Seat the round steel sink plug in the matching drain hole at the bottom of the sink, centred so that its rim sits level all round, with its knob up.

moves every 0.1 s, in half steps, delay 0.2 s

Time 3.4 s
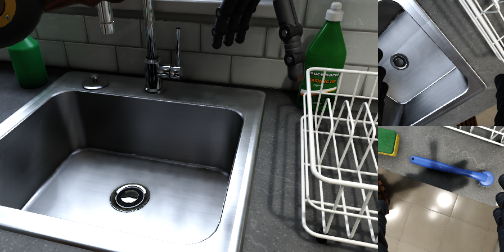C533 R589549261495590543599498515126t500425645i523574647m500574647r477574647e520528202 L529549367500600500551500414126t500576645i523426647m500426647r477426647e459519326

hold
Li500498499r500498499
Li500490495r500490495
Li500486493r500486493
Li500480489r500480489
Li500485491r500485491
Li500487491r500487491
Li500491492r500491492
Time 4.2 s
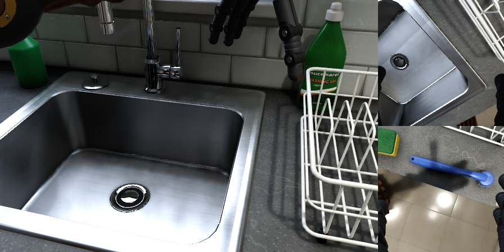C533 R589549261495590543599498515126t500425645i523574647m500574647r477574647e520528202 L529549367500600500551500414126t500576645i523409638m500426647r477409638e459519326

hold
Lt500499500m500501500
L490510506504496498500t500491500m500509500
L474526516508490494500t500488500m500512500
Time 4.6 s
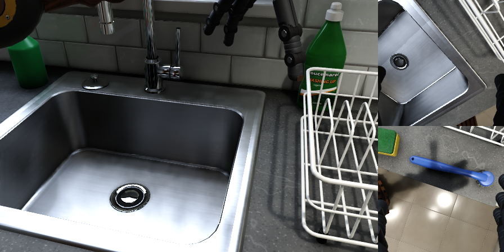C533 R589549261495590543599498515126t500425645i523574647m500574647r477574647e520528202 L529549367500600500551500414126t500576645i523399630m500426647r477399630e459519326

R498498500 L456546525514484492500t500489500m500511500
L445560529518480492500t500491499m500511499
L438568525520478490500t500492500m500511500
L436572521522478490500t500493500m500511500
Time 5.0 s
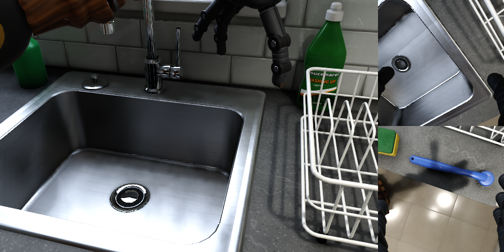C533 R589549261495590543599498515126t500425645i523574647m500574647r477574647e520528202 L522557371504600508558505419108t500564645i523398629m500439647r477398629e449530324

L434576519520476492500t500494500m500512500
L434576517520476492500t500493500m500512500
L432574517518476492500t500493499m500512500
L428570521518474492500t500492499m500512500
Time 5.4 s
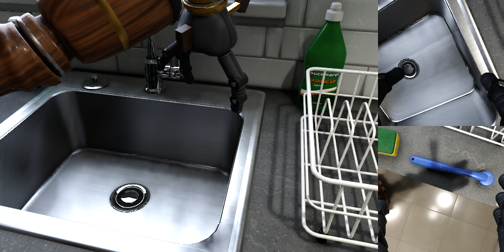C533 R589549261495590543599498515126t500425645i523574647m500574647r477574647e520528202 L508573376507597524572512432086t500557646i523398629m500452647r477398629e432545319

L426566523516474490500t500491500m500511500
L422562525516474490500t500491500m500505500
L419552531514474488500t500490500m500504500
L415542534514474488500t500491500
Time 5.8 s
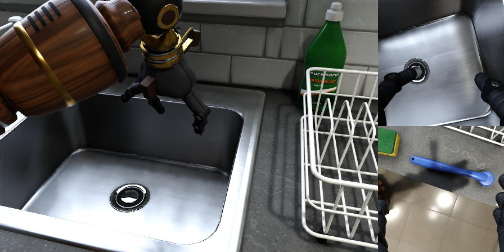C533 R589549261495590543599498515126t500425645i523574647m500574647r477574647e520528202 L492588381508592538585514449065t500548645i523398629m500466647r477398629e414553315

L413530540514476486500t500489500
L411516546512476484500t500497500i500500501m500508499r500500501
L413500550510476484500t500489498i500502502m500520495r500502502
L417484554510476484500t500498500i500500501m500502500r500500501
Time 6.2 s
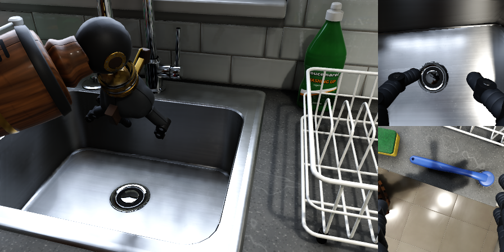C533 R589549261495590543599498515126t500425645i523574647m500574647r477574647e520528202 L474596389508587549594510467052t500538645i523398629m500468647r477398629e393555319

L423468559510476484500t500497500m500494501
L433456561508478484500
L443450565506478488500
L453448571504476492500
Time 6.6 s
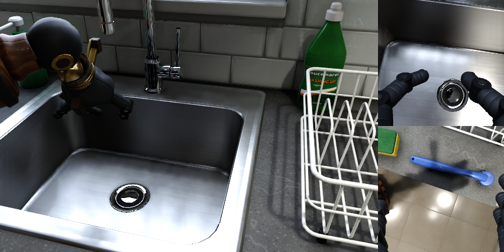C533 R589549261495590543599498515126t500425645i523574647m500574647r477574647e520528202 L456591402509582557599499485043t500534645i523397629m500473646r477397629e373547330

L461456577504474498500
L467468581504474502500
L473484576502476504500
L479498564500478506500
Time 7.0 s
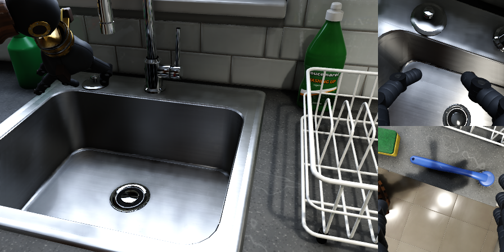C533 R589549261495590543599498515126t500425645i523574647m500574647r477574647e520528202 L446581418502579561600495504046t500533645i523397629m500469646r477397629e370537343

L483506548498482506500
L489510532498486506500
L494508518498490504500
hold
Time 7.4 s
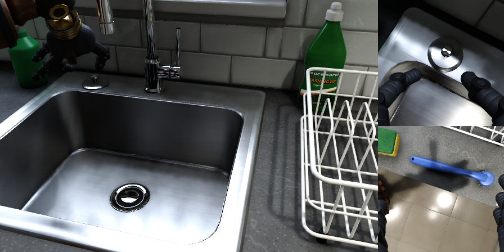C533 R589549261495590543599498515126t500425645i523574647m500574647r477574647e520528202 L441581431490580559598499519046t500533645i523397629m500469646r477397629e378537346

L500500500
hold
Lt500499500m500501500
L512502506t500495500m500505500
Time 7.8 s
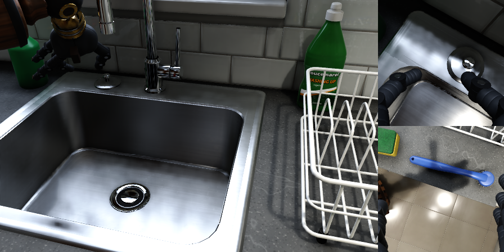C533 R589549261495590543599498515126t500425645i523574647m500574647r477574647e520528202 L441582432487580558598500522046t500533645i523397629m500469646r477397629e380537346

L532508513
L544516519t500495500m500505500
L544520523t500495500m500504500
L530524525502502500500t500497499m500504499
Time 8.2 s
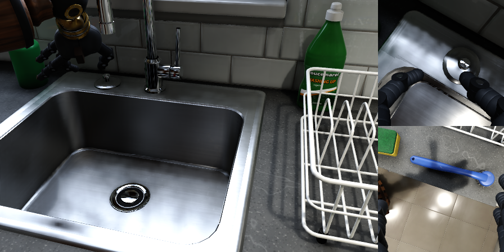C533 R589549261495590543599498515126t500425645i523574647m500574647r477574647e520528202 L445584434487580558598500522039t500530645i523397629m500473646r477397629e388539346

L514526524t500489497i500503503m500517495r500503503
L502524520t500496499i500501500m500506499r500501500
L498520514t500489497i500503502m500514495r500503502
L498512508t500503502i500498498m500492503r500498498
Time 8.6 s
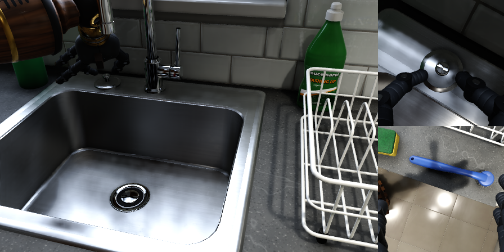C533 R589549261495590543599498515126t500425645i523574647m500574647r477574647e520528202 L451589440487580559598500521022t500523644i523398630m500483644r477398630e397539346

Lm500491503
L498502500m500488504
Lm500495501
Lm500499500
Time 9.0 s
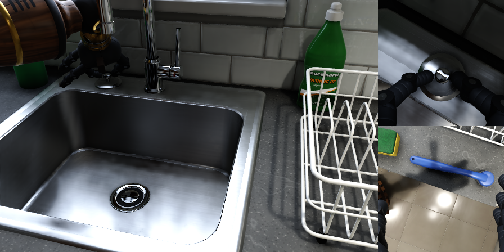C533 R589549261495590543599498515126t500425645i523574647m500574647r477574647e520528202 L450592441487580559598500521026t500523645i523398629m500479646r477398629e397539346

hold
L500498500
hold
L500498500
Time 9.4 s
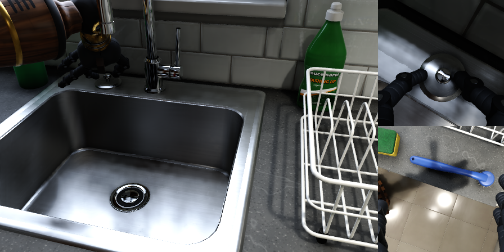C533 R589549261495590543599498515126t500425645i523574647m500574647r477574647e520528202 L450592441487580559598500521031t500525645i523397629m500476647r477397629e397539346

hold
hold
L502502502500498500500t500499500m500501500
L504506502t500495498i500502502m500506498r500502502
Lt500496500i500500501m500504500r500500501
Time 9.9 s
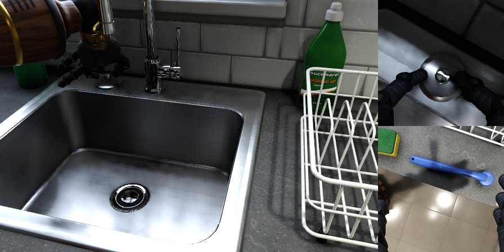C533 R589549261495590543599498515126t500425645i523574647m500574647r477574647e520528202 L450592442487580559598500522030t500525645i523397629m500476647r477397629e398539346

Lt500495500m500505500
Lm500503501
Lt500495500m500504500
Lt500495500m500505500
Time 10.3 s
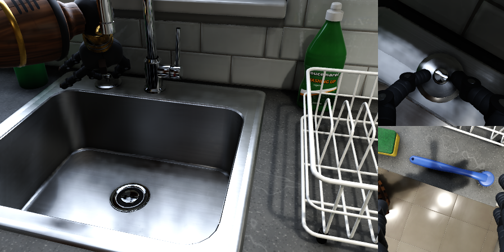C533 R589549261495590543599498515126t500425645i523574647m500574647r477574647e520528202 L451593442487580559598500522021t500520645i523398630m500482646r477398630e399539346

Lt500498500m500505500
Lt500498499m500504499
Lt500495498i500501501m500509496r500501501
Lt500491496i500505504m500514493r500505504
L498498500t500490496i500508506m500514494r500508506
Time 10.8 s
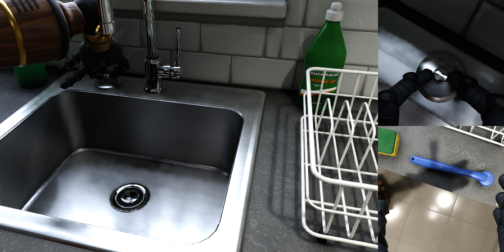C533 R589549261495590543599498515126t500425645i523574647m500574647r477574647e520528202 L451592442487580559598500522017t500518645i523399630m500484647r477399630e399539346

L490486490500504500500t500490496i500507506m500514495r500507506
L484474476500510502500i500506505r500506505
L485472454500520500500i500507504r500507504
L489476438498526500500
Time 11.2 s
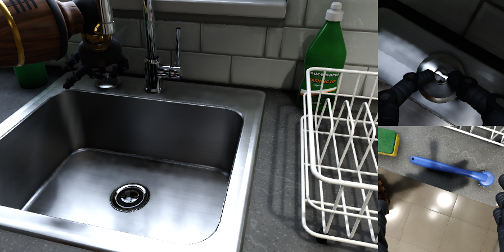C533 R589549261495590543599498515126t500425645i523574647m500574647r477574647e520528202 L449591440488580559598500520015t500517644i523406636m500485646r477406636e393539345

L499486426498532500500
L509496424500536500500
L513504430500538500500
L513512436498538500500
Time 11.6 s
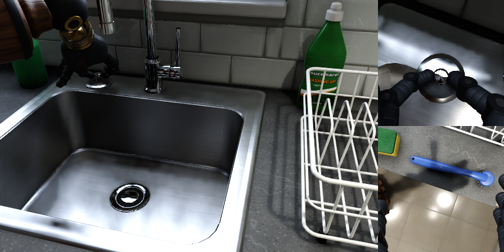C533 R589549261495590543599498515126t500425645i523574647m500574647r477574647e520528202 L449587426501580560600500499015t500517644i523416643m500484646r477416643e376540341

L513520440498538500500
L515526446500538500500
L517530452500538500500
L517536456500538500500
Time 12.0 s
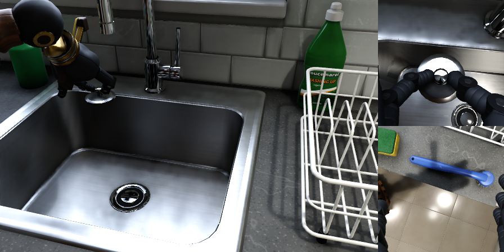C533 R589549261495590543599498515126t500425645i523574647m500574647r477574647e520528202 L452590412517580558596501470015t500517644i523417644m500484646r477417644e366541337

L517540460498538498500
L517544462498536498500
L519546464500536500500
L519548464500538500500
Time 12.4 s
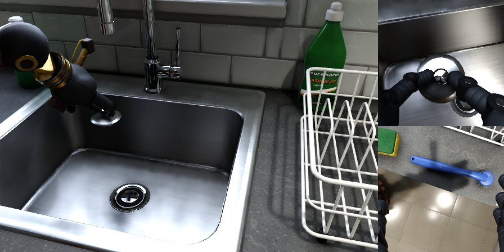C533 R589549261495590543599498515126t500425645i523574647m500574647r477574647e520528202 L457598403533580550583500445015t500517644i523417644m500484646r477417644e363542332

L519550464500538500500
L521552462500538500500
L523556460498536498500
L523558462498534498500
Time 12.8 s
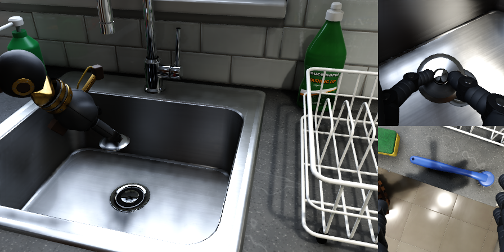C533 R589549261495590543599498515126t500425645i523574647m500574647r477574647e520528202 L461609395545580539565501424015t500517644i523417644m500484646r477417644e364546327

L519560466500530500500
L515560472500526500500
L508554484500516500500
L502542494500508500500
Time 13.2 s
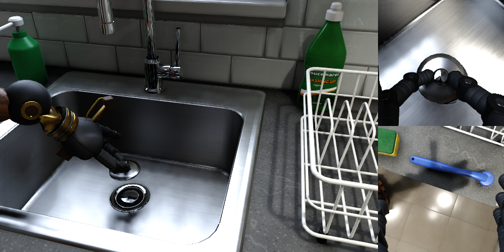C533 R589549261495590543599498515126t500425645i523574647m500574647r477574647e520528202 L466623387554580527544500410015t500517644i523417644m500484646r477417644e370550322

L500522496
L500504498
hold
L498500500
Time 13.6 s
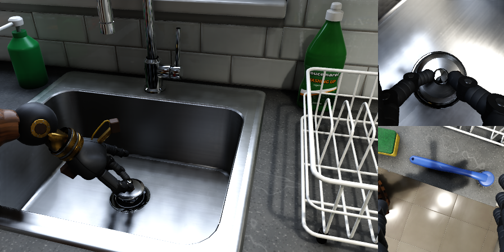C533 R589549261495590543599498515126t500425645i523574647m500574647r477574647e520528202 L467630385555580523539500408015t500517644i523417644m500484646r477417644e373551321

hold
hold
L498510500
L496520502
L498522500
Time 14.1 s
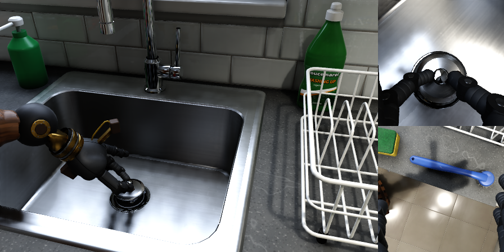C533 R589549261495590543599498515126t500425645i523574647m500574647r477574647e520528202 L467630385555580523539500408015t500517644i523417644m500484646r477417644e374551321

L498518500
L498514500
L500510500
L500506500
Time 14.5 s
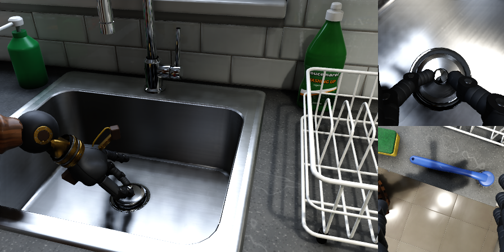C533 R589549261495590543599498515126t500425645i523574647m500574647r477574647e520528202 L466635386555580523539500408015t500517644i523417644m500484646r477417644e376552321

hold
hold
Lt500491497i500494496m500515494r500494496
Lt500493498i500495497m500511496r500495497
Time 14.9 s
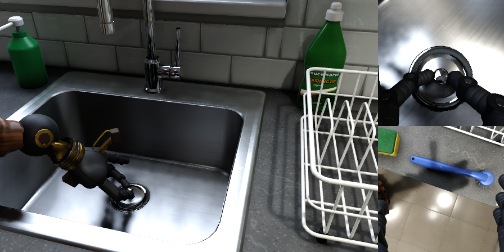C533 R589549261495590543599498515126t500425645i523574647m500574647r477574647e520528202 L467636386555580523539500408015t500517644i523417644m500485646r477417644e376552321

Lt500498500i500498499m500504499r500498499
Lt500501500i500501500m500499500r500501500
L500500502t500502500m500498500
L500498502t500503500m500497500
Lt500504500i500502502m500496500r500502502
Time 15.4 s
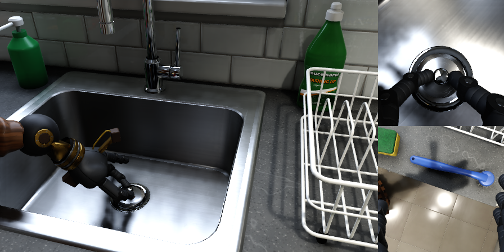C533 R589549261495590543599498515126t500425645i523574647m500574647r477574647e520528202 L466636386555580523539500408017t500518645i523417644m500483647r477417644e377552321

L498492498t500504500i500497498m500496500r500497498
L494478496t500511500i500489493m500489500r500489493
L488464496t500515500i500487492m500485500r500487492
L482444494i500487491r500487491
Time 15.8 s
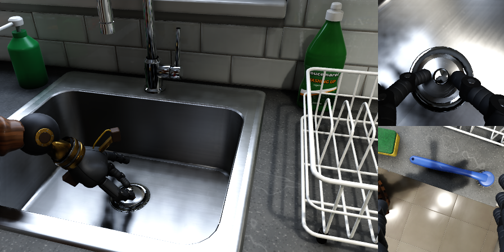C533 R589549261495590543599498515126t500425645i523574647m500574647r477574647e520528202 L466635386555580523539500408025t500522645i523417643m500479647r477417643e375552321

L476424492t500509500i500490492m500492500r500490492
L470410487500500500500i500492493r500492493
L466406485i500494495r500494495
L466408485
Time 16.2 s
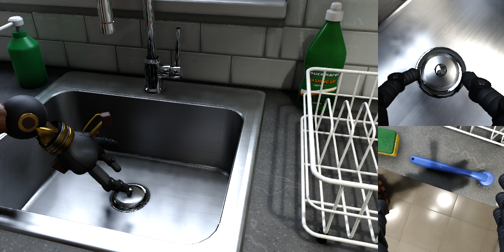C533 R589549261495590543599498515126t500425645i523574647m500574647r477574647e520528202 L462621384555580524539500408052t500536645i523402633m500466647r477402633e361546324

L468416485
L472428487
L478444492
L490468496
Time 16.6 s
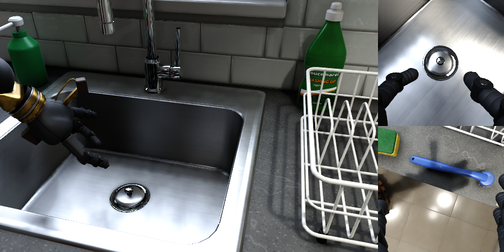C533 R589549261495590543599498515126t500425645i523574647m500574647r477574647e520528202 L455602381555580524539500408054t500537645i523397629m500465647r477397629e346531335

L498490498
hold
hold
hold
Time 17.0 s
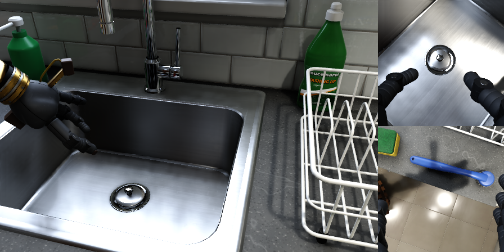C533 R589549261495590543599498515126t500425645i523574647m500574647r477574647e520528202 L453596380555580524539500408054t500537645i523397629m500465647r477397629e343525338

hold
hold
hold
hold
